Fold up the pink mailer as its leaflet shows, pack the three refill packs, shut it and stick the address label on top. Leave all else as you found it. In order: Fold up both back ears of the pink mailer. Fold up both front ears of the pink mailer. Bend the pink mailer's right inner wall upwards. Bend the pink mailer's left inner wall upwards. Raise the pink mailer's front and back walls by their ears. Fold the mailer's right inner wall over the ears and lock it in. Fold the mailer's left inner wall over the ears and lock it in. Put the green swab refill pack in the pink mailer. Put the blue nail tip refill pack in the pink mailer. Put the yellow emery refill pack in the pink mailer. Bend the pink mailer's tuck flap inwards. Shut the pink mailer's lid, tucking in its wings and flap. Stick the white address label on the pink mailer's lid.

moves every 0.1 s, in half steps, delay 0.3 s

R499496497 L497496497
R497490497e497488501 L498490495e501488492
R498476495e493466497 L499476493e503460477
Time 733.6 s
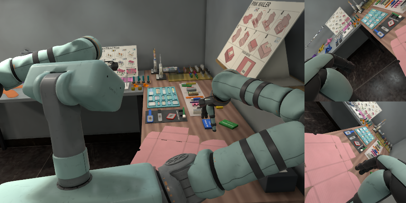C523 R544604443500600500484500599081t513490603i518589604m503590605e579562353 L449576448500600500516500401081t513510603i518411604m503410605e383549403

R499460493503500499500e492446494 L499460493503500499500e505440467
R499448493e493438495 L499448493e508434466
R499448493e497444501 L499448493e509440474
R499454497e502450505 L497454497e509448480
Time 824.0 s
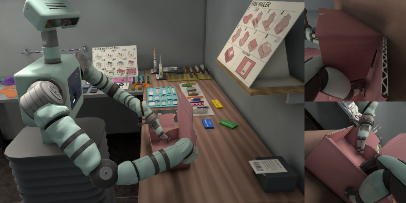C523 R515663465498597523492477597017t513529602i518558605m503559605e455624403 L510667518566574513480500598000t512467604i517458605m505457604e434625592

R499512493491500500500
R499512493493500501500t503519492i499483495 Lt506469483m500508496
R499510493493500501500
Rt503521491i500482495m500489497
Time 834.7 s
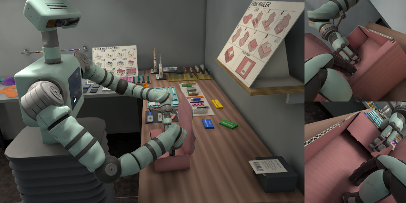C523 R512667480500600501503499600023t512522604i517557606m503557605e455629415 L509662516502597478486522596048t513492605i518433606m503431605e447619587

L498500504502500501500t501494499i500507499m500505499
Ri499501501 L500500504504500500500t501494499i500507499m500505500
Rt500501501 L500498504506500501500t501493499i500508499m500505500
L498496504506500501500t500493499i499508499m500505500
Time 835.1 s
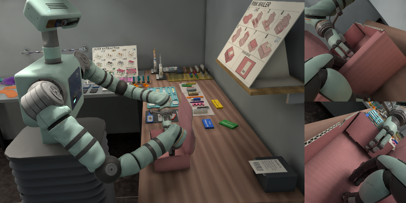C523 R512668480500600500502500600022t512522604i518556605m503557605e455629415 L509665517502597478486522596035t513483604i518437605m503436605e446620587

Rm501499500 L499494502506500501500t500493499i499508498m500505499
Rm500499500 L499494502506500501500t500492499i500509498m500506499
L500494500506500501500t501492498i500509498m500505499
Lt501491497i500508498m500505499
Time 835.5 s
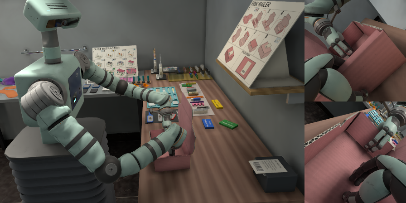C523 R512667480500600500502500600021t512523605i518556605m503557605e455629415 L509665518502598482486518597022t514476603i518443605m503441605e446619587

Rt501499500 L498496499502500501500t501489497i500508498m500505499
L498496499t501488496i500509497
Ri500501500 Lt501487496i499509497m501505499
Rt501499500 Lt501486495i499510497m501505499
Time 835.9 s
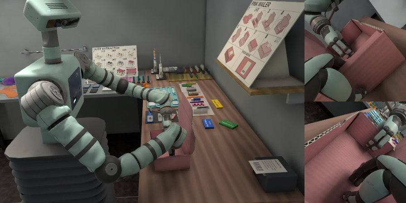C523 R512667480500600500502500600021t512523605i518556606m503556605e455629415 L509665518501599486486514598013t514473603i518448604m503447604e447618587

Lt501485495i499510497m500505499
Rm500501500 Lt502483494i500511497m500506499
L499496497501500494500t502482493i500512496m500506498
Ri500502500 L494502498506500472500t502481492i499512495m500506497
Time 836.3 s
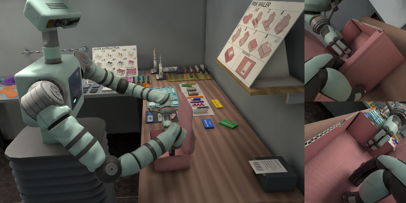C523 R512667480500600500502500600021t512523604i518556605m503556605e455629415 L509665518501599486486514598009t513471603i517450604m504449604e447618587

L489506500509500449500t502482493i499511496m500506498
L487508499506500440500t501485495i499509497m500505499
L487510499505502437500t502487496i500508497m501505498
R499508497500500500500t502499501 L489508500505502443500t502489496
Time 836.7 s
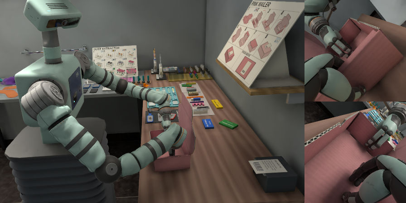C523 R512668480500600500502500600022t512522604i518556605m503557605e455629415 L509665519510599488487513598004t513469603i518453604m503452604e445619589

L492508499504500451500t502490496i499508497
Rm501500501 L494508499506500461500t502490496i499507497m500504498
Rt501497501 L495510502506500470500
L497512501503500482500t499488496
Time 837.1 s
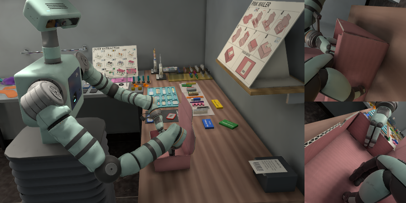C523 R512668480500600500502500600022t512523604i518557605m503557605e455629415 L508665519551585492493514599005t513469603i518453605m504452605e431626592

Lt498489496m500502499
Rt499496500i500499500
L499512502502502490500
Rm499501500 Li500505498
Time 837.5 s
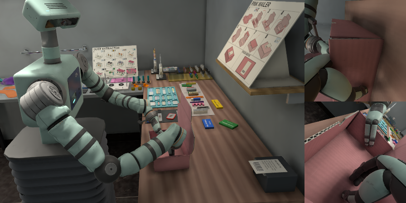C523 R512667479500600500502500600021t514524605i518558605m504557605e455629415 L508665518565576495493512599006t516472604i517454604m504453604e424631590

R499508497t498496501
Lt499492498i500504499
Rt497496501 L500510504t500497500i500501500m500501500
L501506503t500501500i500499500m500499500
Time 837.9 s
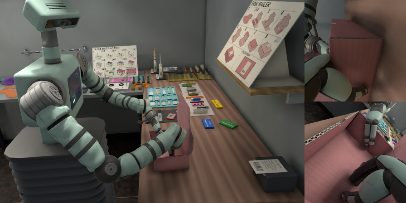C523 R512668480500600500502500600022t514523604i518557605m504556605e455629415 L508665518565576496493511599006t516472603i517454604m504453604e424631590

L501502503508496492500t500501500m500499500
L502500501514490493500t500502500i500498500m500498500
Rt497495501i500499501 L501504498516488494500t500503500i500498500m500498500
Rt496495501 L501510498515488496500t499506500i500493500m500492500
L500516500510492498500t498505500i500491500m500491500
L499522502t498504500
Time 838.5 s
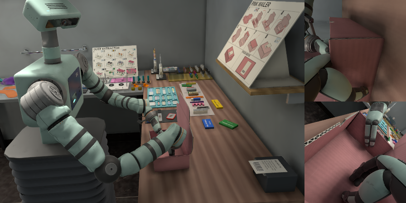C523 R512668480500600500502500600022t514523604i518557605m503556605e455629415 L508664519566575502490506599010t516473604i518452605m504451605e423633588

L499526502i500496501m500497501
Rt497497500i501500500 L500530504t499501501i500498501
hold
L500522509
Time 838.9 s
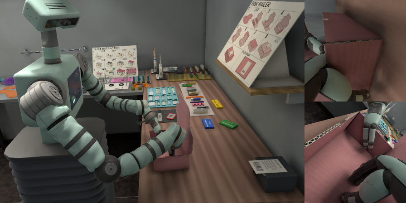C523 R512667480500600500502500600023t513521605i517556606m503557605e455629415 L508666518566574510484501599023t514479604i518444605m504442605e422636583

Rt498498500i501499499 L502508510t499500500e484508497
L503494508
Rt499499500i500499499 L503494508
Rt499499500
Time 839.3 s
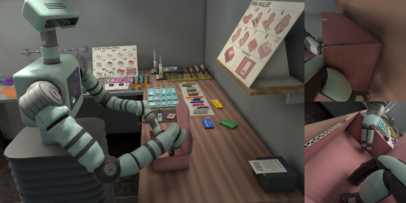C523 R512667479500600501503499600024t511520605i518557606m503557605e455629415 L507667518564576511484500599026t513480605i518442605m504442605e422636583

Rt499500500 L499498502
Rm500499500
L499496502499502502500
Rt500500501 L504478502494502524500
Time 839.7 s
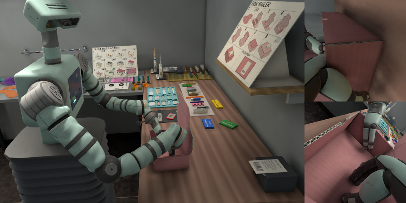C523 R512668480500600500502500600024t512521604i518556605m503557605e455629415 L508666519566574511484499599026t513480605i518441605m504442605e421637582

R499500497 L507454503491504546500
R499456497500502500500t500501501 L507438503491504557500
R496406498500504500500 L505428504490502559500
R492382494502504501500t501501499 L494424513490496552500
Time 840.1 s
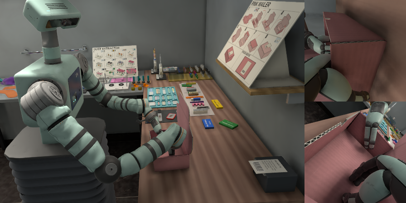C523 R512668480500600500502500600023t512521604i518556605m503557605e455629415 L508664519561579510484500599026t513480605i518441605m504442605e425635584

R488386488502506501500t501501499e525464472 L479428528492488544500t500502500i500498500m500498500
R477408468500512500500 L459442550493478532500t500508500i500492500m500492500
R466434444500520500500i500501501 L443456571496468520500t500513500i500487500m500487500
R454460419500528500500 L433468584497460512500t500517500i500484500m500484500e424476574
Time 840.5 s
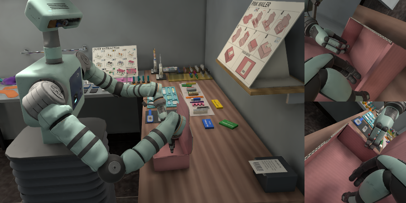C523 R512652479500600500505500600022t512522605i518556605m503556605e459624410 L508650521524597503484501599026t513480605i518441605m504442605e442621589

R445478400502534501500 L427472588496456509500t500514500i500486500m500486500e405474574
R441488394501538503500 L426474590497456507500e397464571
R440492391499540502500e406496416 L426476590497458507500e392452564
R440492391499538502500e397490421 L426476590497456507500e387442556
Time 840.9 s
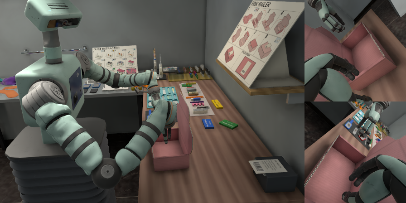C523 R505637468501600500520500598022t512522604i518557606m503556605e455620396 L497640535507600502462501592050t513492605i518429606m504429606e434613603

R440492391499538502500e389482428 L430476585499460508500e390438542
R440492391499540502500e381478438 L455486553500476504500e434460522
R444492397499536502500e385476453
R467496436497522501500 L499498502
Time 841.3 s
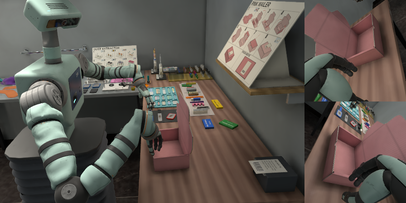C523 R493634444501600501547499588022t512522604i518557606m503556605e434619377 L481635555502600500434501575067t513500605i518421606m504421606e409603618

R490498478 L502498501
hold
R500498500
hold
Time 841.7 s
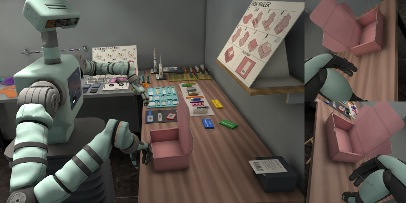C523 R482633425501600500567499574022t512522604i518557606m503556605e412615367 L475633561500600500426500567068t513501605i518421606m504421606e401598620

hold
R494498498
hold
hold
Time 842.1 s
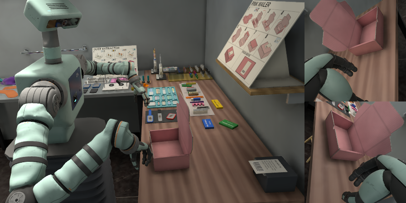C523 R482633424500600500567500574022t512522604i518557606m503556605e412615367 L476634561500600500426500568068t513501605i518421606m504421606e401597621

hold
B501503496
B505511485
B510523470
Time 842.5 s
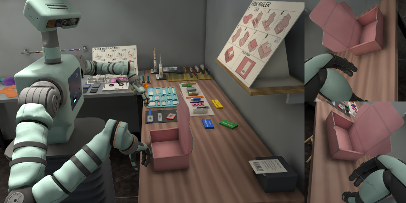C523 R482633424500600500567500574022t512522604i518557606m503556605e412615367 L475634561500600500426500568068t513501605i518421606m504421606e401597621

B515534455
B519542444
R504496511 B522547436
B523550432
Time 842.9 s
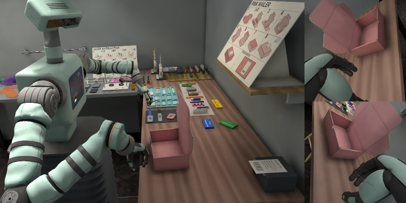C523 R479633424500600500572499569022t512522604i518557606m503556605e408615371 L482633561500600501431500572068t513501605i518421606m504421606e409597625

B523550433
B522547437
B519540445
B514531458
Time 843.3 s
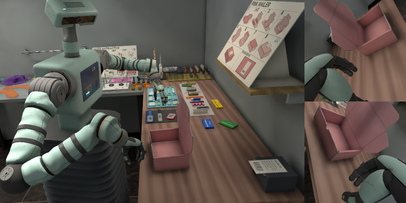C523 R475633432500600499584500554022t512522604i518557606m503556605e394615391 L505634566500600500446500584068t513501605i518421606m504421606e443597640

B509521473
B504509487
hold
hold
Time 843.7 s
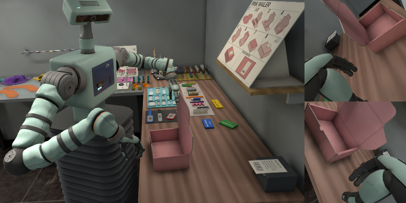C523 R473633436500600499591501541022t512522604i518557606m503556605e386615410 L523634564500600500460500592068t513501605i518421606m504421606e476597647

hold
hold
hold
hold
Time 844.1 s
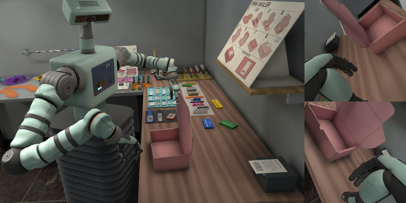C523 R471633435500600500592500539022t512522604i518557606m503556605e384615413 L523633563500600500461500592068t513501605i518421606m504421606e480597648

hold
hold
L523492492497474501500
L553488488493448501500
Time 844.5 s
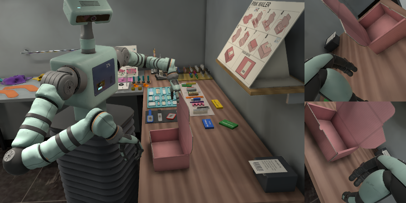C523 R472633436500600500592500540022t512522604i518557606m503556605e385615412 L524634563500600500461500592068t513501605i518421606m504421606e480598648

L564488488492442499500e526522476
L564488488492440499500e529530469
L563486486492438499500
L561486485492440499500
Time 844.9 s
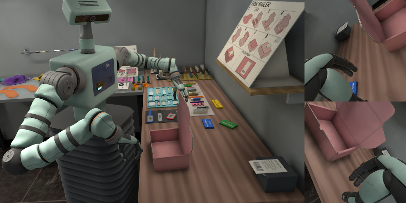C523 R472633436500600500592500540022t512522604i518557606m503556605e385615412 L531632561499600497440502580068t513501605i518421606m504421606e483598646

L561490485492440499500
L562496488494438499500
L562510488494438499500
L562522488492440499500
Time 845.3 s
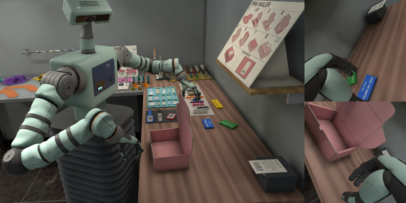C523 R472633436500600500592500540022t512522604i518557606m503556605e385615412 L545630558502600491411506545068t513500605i518420606m504421606e490604639

L562530488492440499500
L560536487492438499500
L560540487492438499500
L562540488494440499500
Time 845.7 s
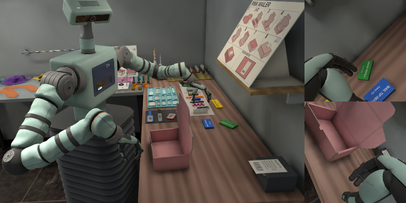C523 R472633436500600500592500540022t512522604i518557606m503556605e385615412 L559634555506599487400506500068t513500605i518420606m504421606e499610627

L562540488494440499500
L556536487494444499500
L532520492496464498500
L510504498
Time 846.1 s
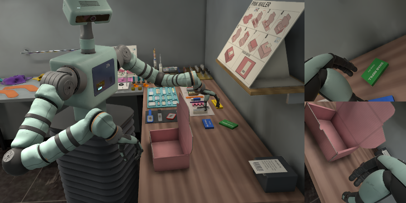C523 R472633436500600500592500540022t512522604i518557606m503556605e385615412 L573643552511598486410504456068t513500605i518420606m504421606e504618610

hold
L497498503
hold
hold
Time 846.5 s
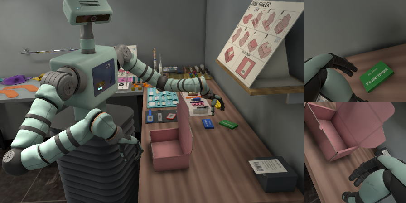C523 R472633435500600500592500540022t512522604i518557606m503556605e385615412 L580647550515598486422503437068t513500605i518420606m504421606e507620598

L502498501
L504498502
hold
hold
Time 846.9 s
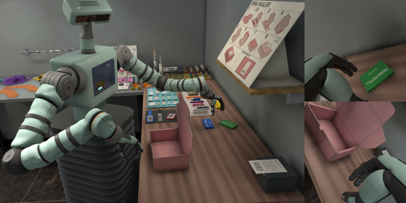C523 R472633436500600500592500540022t512522604i518557606m503556605e385615412 L580647551515598486422503438068t513500605i518420606m504421606e507620598

hold
L534524508
L568552514498498499500
L573566512
L560570508
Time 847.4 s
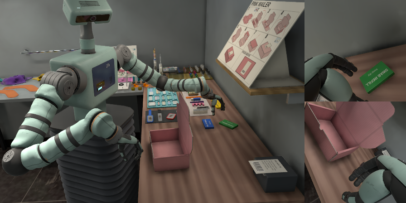C523 R472633436500600500592500540022t512522604i518557606m503556605e385615412 L580647551515598486422503438068t513500605i518420606m504421606e507620598

L533556505
L509536504
L499522502
L497512501t500499500i500501500m500502500
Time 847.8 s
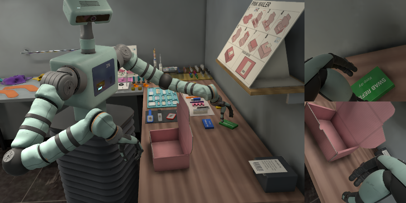C523 R472633436500600500592500540022t512522604i518557606m503556605e385615412 L595662553515598486423502437068t513500605i518420606m504421606e512616592

Lt500497500i500504500m500504500
L499500502m500504500
Lt500497500i500503500m500505500
Lt500497500i500503500m500505500
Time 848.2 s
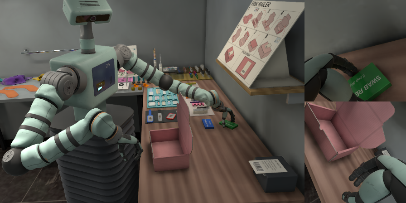C523 R472633436500600500592500540022t512522604i518557606m503556605e385615412 L596668553515598485422503437067t513500605i518421606m504421606e511616590

Lt500497500i500503500m500505500
Lt500497500i500503500m500505500
Lt500497500i500504500m500505500
Lt500497500m500505500
Lt500497500i500504500m500505500
Lt500502500i500499500m500505500
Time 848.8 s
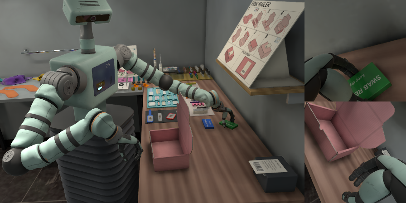C523 R472633436500600500592500540022t512522604i518557606m503556605e385615412 L596668553516598486422503437055t513495605i518427606m504427605e511616590

Lt500501500i500499500m499500500
Lt500496500i500502500m500501500
Lt500490500i500505500m500503500
L497496501t500488499i500507499
L499488502t500490499m500504499
L497474503t501490499i500508499m500506499
L485440500e501492522
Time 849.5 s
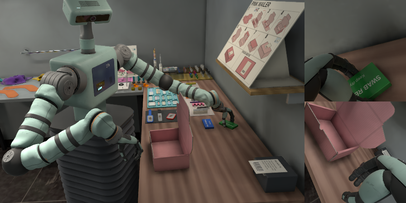C523 R472633436500600500592500540022t512522604i518557606m503556605e385615412 L596668553516598486422503437051t513493605i518430606m504429605e511616590

L468412499i500507500e499494532
L445406500499502502500t500489500e489504535
L426416501500506504500e479516534
L412430508500516511500e474518541
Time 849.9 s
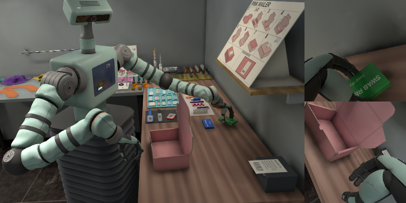C523 R472633436500600500592500540022t512522604i518557606m503556605e385615412 L594659553516598485423503437050t513493604i518431605m504431605e511616592

L404442515499528517500e471516551
L402452525499540523500e470506559
L399458533498548530500e472496564
L397458536497552532500
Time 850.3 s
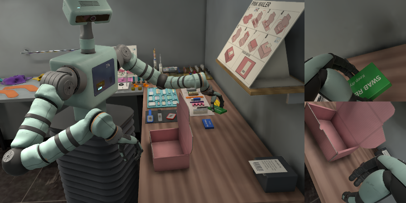C523 R472633436500600500592500540022t512522604i518557606m503556605e385615412 L577643553509598484417499444050t513493605i518431605m504431605e507618601

L397460536499552532500
L399462533499552532500
L399464528499550532500
L399472511499538532500e494452550
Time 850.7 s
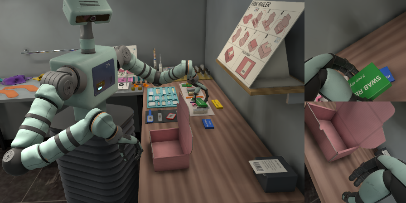C523 R472633436500600500592500540022t512522604i518557606m503556605e385615412 L554634560484597484405480477050t513493605i518431605m504431605e500618616

L404482489500524530500e505456528
L410496461501506527500e524458504
L414508437505490524500e543464481
L417514425506480522500e553472458
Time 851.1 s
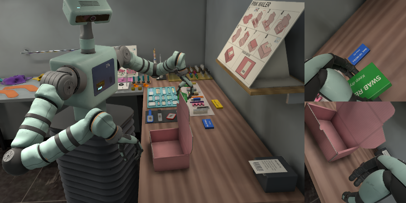C523 R472633436500600500592500540022t512522604i518557606m503556605e385615412 L532628564459591492409459507050t513493605i518431605m504431605e497609629

L419516419507478520500e554484441
L425516417504480515500e551496426
L433514414501486507500e548498418
L455514408494500493500e541506411
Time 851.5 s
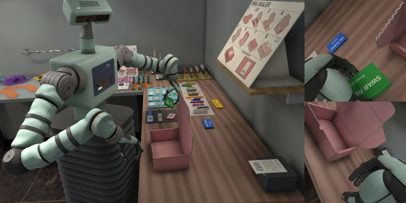C523 R472633436500600500592500540022t512522604i518557606m503556605e385615412 L515629552447584492416446500050t513493605i518431605m504431605e505602626

L477512403488516477500e524526404
L492512397483526464500e505550402
L501512396481532457500t501489499e486564407
L503512397480534455500
